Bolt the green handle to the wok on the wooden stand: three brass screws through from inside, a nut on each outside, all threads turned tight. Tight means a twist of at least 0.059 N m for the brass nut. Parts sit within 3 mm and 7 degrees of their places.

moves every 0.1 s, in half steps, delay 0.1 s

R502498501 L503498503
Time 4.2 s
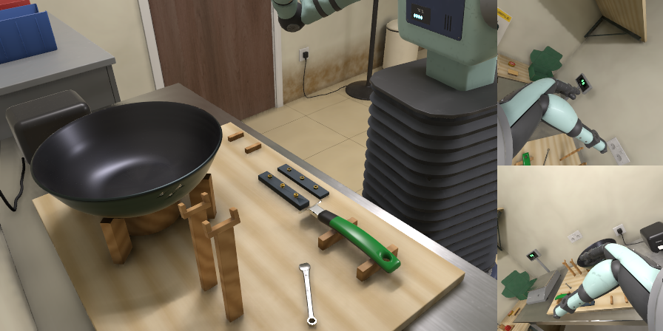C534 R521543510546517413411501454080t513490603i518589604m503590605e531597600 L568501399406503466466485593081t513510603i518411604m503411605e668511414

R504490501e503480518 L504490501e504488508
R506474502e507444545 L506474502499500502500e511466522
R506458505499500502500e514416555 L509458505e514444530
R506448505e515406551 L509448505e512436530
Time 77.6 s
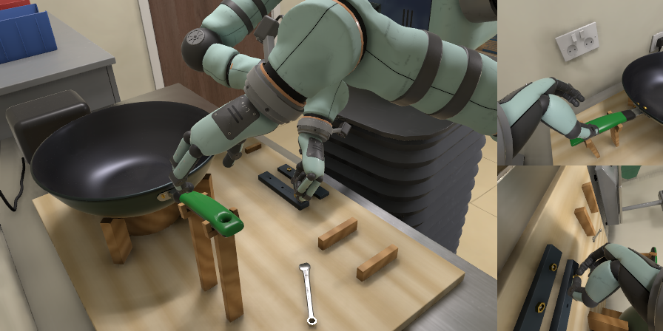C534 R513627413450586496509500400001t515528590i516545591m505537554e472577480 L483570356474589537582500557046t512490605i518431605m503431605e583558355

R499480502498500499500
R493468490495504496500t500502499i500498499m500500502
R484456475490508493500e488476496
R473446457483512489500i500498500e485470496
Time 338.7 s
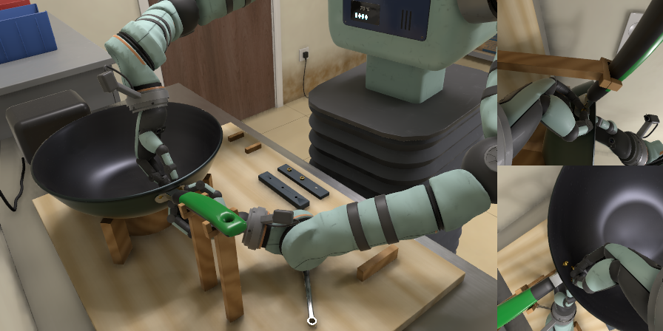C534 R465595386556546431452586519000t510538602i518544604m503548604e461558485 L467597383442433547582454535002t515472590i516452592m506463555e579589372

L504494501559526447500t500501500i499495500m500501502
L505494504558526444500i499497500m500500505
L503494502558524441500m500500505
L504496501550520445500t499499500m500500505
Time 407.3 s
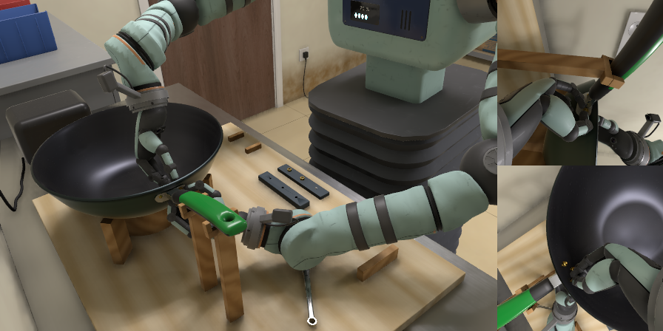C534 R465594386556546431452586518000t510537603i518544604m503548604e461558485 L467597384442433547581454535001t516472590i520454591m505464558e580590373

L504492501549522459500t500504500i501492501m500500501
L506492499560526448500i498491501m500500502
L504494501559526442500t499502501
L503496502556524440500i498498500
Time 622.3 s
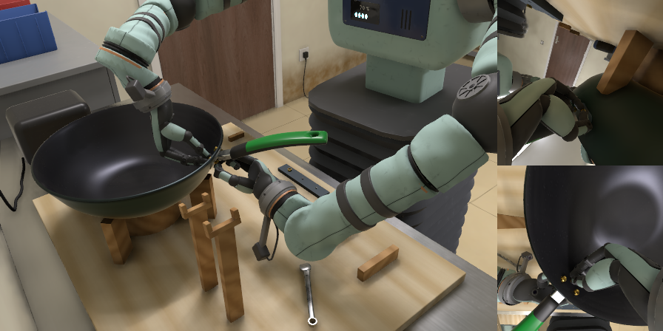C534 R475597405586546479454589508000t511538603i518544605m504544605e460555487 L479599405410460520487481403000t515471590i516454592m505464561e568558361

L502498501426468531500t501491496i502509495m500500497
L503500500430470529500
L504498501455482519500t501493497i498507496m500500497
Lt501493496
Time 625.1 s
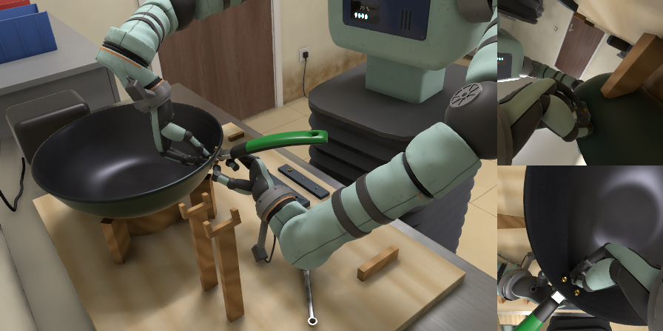C534 R475597405586546479454588508000t511538603i518543605m504544605e460555487 L479599404409466524470512405006t514474590i515447592m505464562e567565365

L504496501t500497500i501506499
Li501505500
Lt500497500i500505500
Lt500497500i500505500
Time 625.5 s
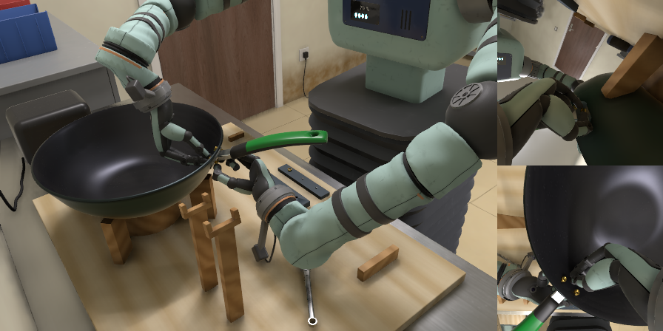C534 R475597405586546479454588508000t511538603i518543605m504544605e460555487 L480599404409466524470512405002t514472590i515451592m505464562e567565364

L503496502496496502500i500505500m500499500
L503496502472482514500t500501499i500501499
L502498501444470527500t501497498i501503497m500499499
L502498501430464532500m500500498e506454482
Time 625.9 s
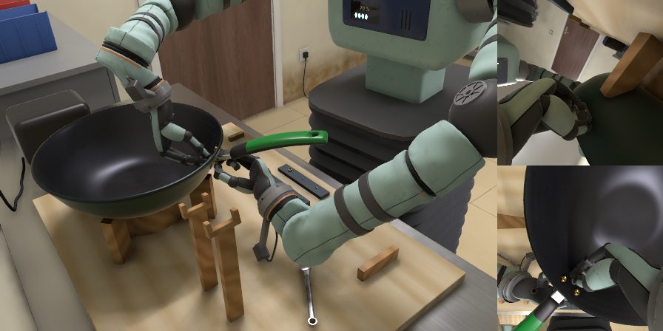C534 R475597405586546479454588508000t511538603i518543605m504544605e460555487 L480599405409464522476502403000t514471591i515454592m505464562e568563363

L502498501427464532500i501504498m500500497
L502498501426468531500t500496499
L502498501431472528500i501505498m500500498
L502498501457484517500t500495498i501506497m500500498
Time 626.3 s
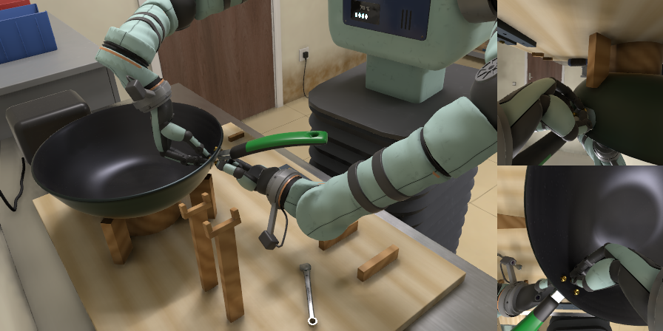C534 R475597405586546479454588508000t511538603i518544605m504544605e460555487 L480599405414454521507448415000t515471590i516454592m505463559e571555359

Lm500500497
L502494501t499494497i501507496
Lt498493497i501508496m500500497
Lt499494498i501506497m500500499
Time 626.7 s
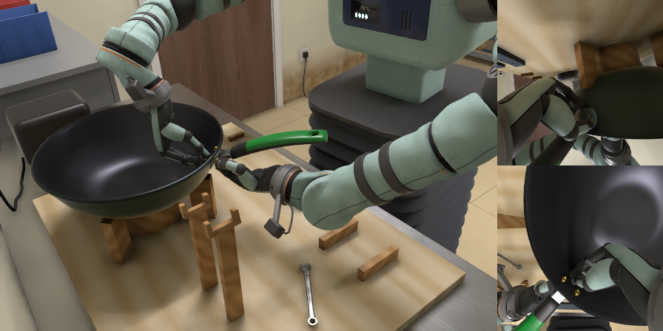C534 R475597405586546479454588508000t511538603i518543605m504544605e460555487 L480600405416452524517434427000t517471590i516453592m505463556e572554358

L503494500499498502500t499498499i500502499
L501492498t500501500i500499500m500500502
Lt500502500i500499500
L502494501504502498500t500504501i500498500m500500501
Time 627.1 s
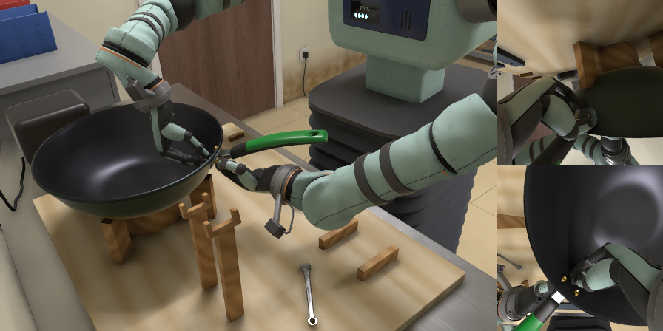C534 R475597405586546479454589508000t511538603i518544605m504544605e460555487 L480599405416451523518434427000t517470590i516452592m505463556e572554358

L502494501533514487500t499505501i500498500
L503494500559526475500t499505501i500497500
L503494500570532471500t499505500i500497500
L503496500573534468500t500501500
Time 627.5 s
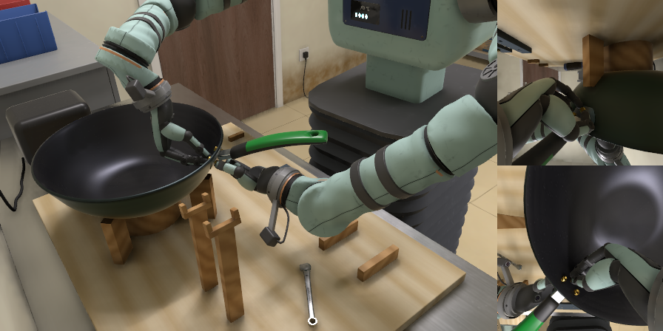C534 R475597405586547479454588508000t511538603i518544605m504544605e460555487 L480599404413455521504452412005t517474591i516450592m505463557e570555359

L504496501571536466500t500499500i500499500
L503496500564536469500t499498500i499499500m500500503
L504498498540522480500m500500504
Lm500500504
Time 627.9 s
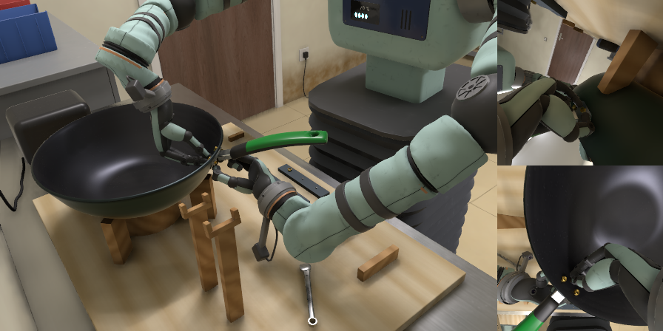C534 R475597405586546479454588508000t511538603i518544605m504544605e460555487 L479599404409466524471509405007t516474591i515448592m505463558e567565364

L504496501m500500503
Lt499500500
hold
hold
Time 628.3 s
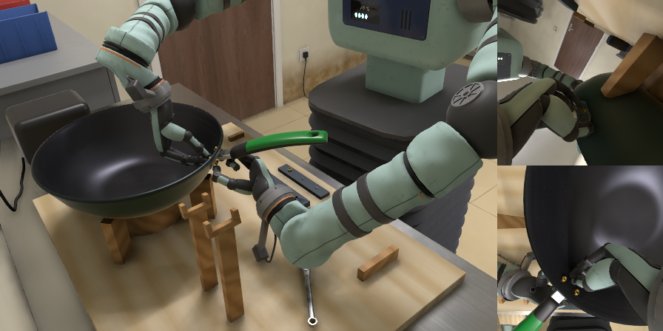C534 R475597405586546479454588508000t511538603i518544605m504544605e460555487 L479599404409467524471512405007t515474590i515447592m505463561e567565364

hold
hold
hold
Lm500500501
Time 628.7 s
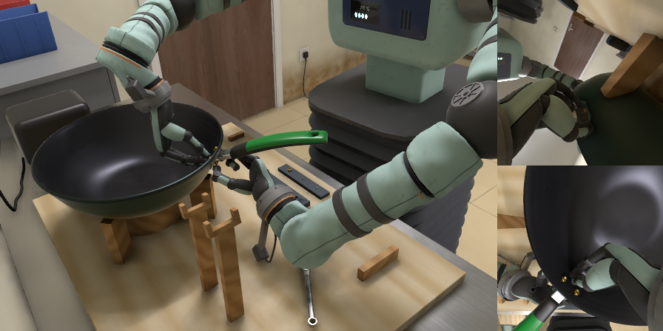C534 R475597405586546479454588508000t511538603i518544605m504544605e460555487 L479599404409467524471512405006t515474590i515447592m505463562e567565364

hold
hold
hold
L503496502i500502499
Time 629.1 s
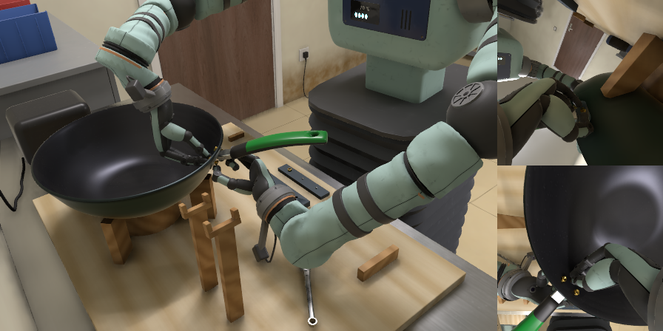C534 R475597405586546479454588508000t511538603i518544605m504544605e460555487 L479599404409467524471512405006t515474590i515447592m505464562e567565364

Lt500496500i501506499
L503496502
Lt500496500i501505500
Lt500497500i500505500
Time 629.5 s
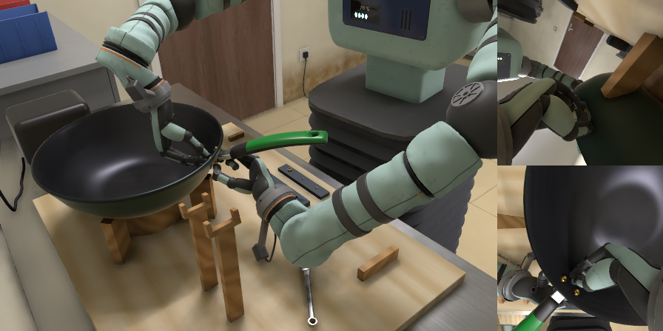C534 R475597405586546479454588508000t511538603i518544605m504544605e460555487 L479599405409467524471512405002t515472590i515451591m505464563e567565364

L504498501496498502500t500502500i500501500
L504498501472484514500t500499498i500502498m500500499
L502498501444470527500t501495496i501505496m500500497
L502498501432464533500t501491495i501507495e509456482
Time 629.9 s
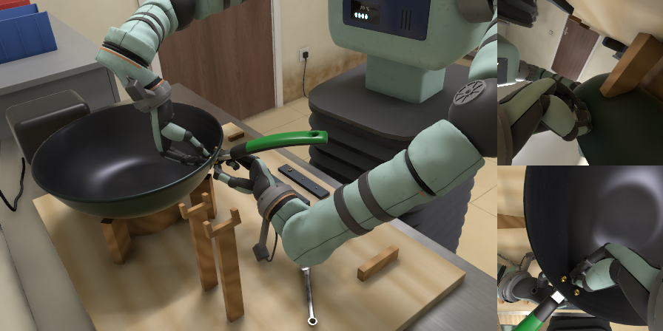C534 R475597405586546479454588508000t511538603i518544605m504544605e460555487 L479599405409465522476502403001t515472591i516453592m505464562e568563363

L502498501427464532500t501493497m500500497
L502498501426468531500t501492497i502508496m500500497
L503498500431472528500
L504498501457484517500m500500497
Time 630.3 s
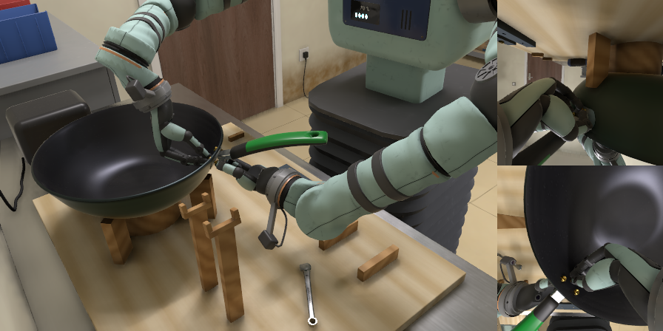C534 R475597405586546479454588508000t511538603i518544605m504544605e460555487 L479599405414454521507448415000t515470589i516454591m506463559e570555359

Lt499495498i500506497
Lt499494497i499507496m500500497
Lt499493497i499508496
Lt499494497i499507496
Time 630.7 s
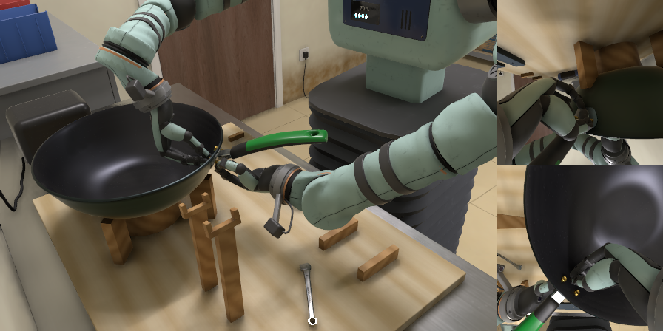C534 R475597405586546479454589508000t511538603i518543605m504544605e460555487 L480600405416452524517434427000t516470590i517454592m506463555e572554358

L502494501499498502500t500498499i500502499m500500501
L503492500t500501500i501500500
L503492500i502499500
L502494501507502498500t500503500i501498500
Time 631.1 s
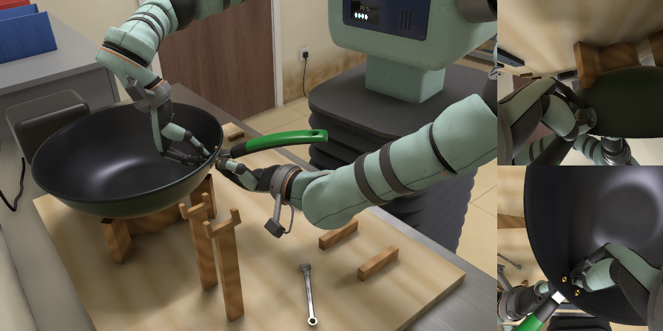C534 R475597405586546479454589508000t511537603i518543605m504544605e460555487 L480600405416452523518434427000t517470590i516453592m506463555e573554358

L500494500533514487500t500504500i501497500
L501494498558526477500t500505501i501497500
L503496500570532471500i501497500
L504496501573534468500t500501500
